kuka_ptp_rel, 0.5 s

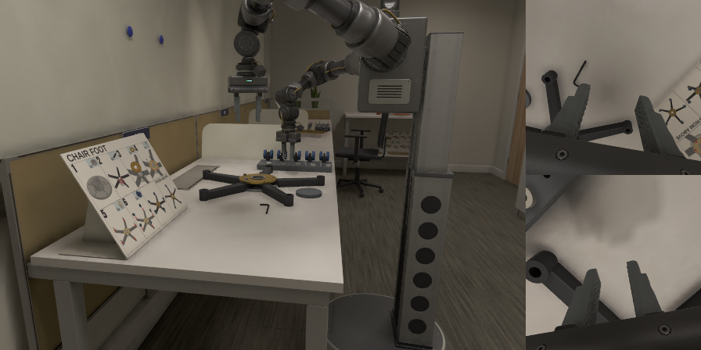R joints 82 52 -112 108 -64 -13 75, 438 -367 93, 0 0 -100, -93 37 0, 30. L joints 122 40 -118 123 -71 16 107, 450 280 332, 0 0 -100, 89 46 0, 50. Torso joints 794. Base. Camera 142 1365 429, 23 -94 -24, -97 -23 0

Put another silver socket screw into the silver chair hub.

R: PTP_REL {A1 0.47, A2 15.66, A3 -3.41, A4 0.74, A5 4.60, A6 0.76, A7 -57.09}
L: PTP_REL {A1 -0.01, A2 0.02, A3 -0.02, A4 -0.04, A5 0.00, A6 0.00, A7 -0.06}
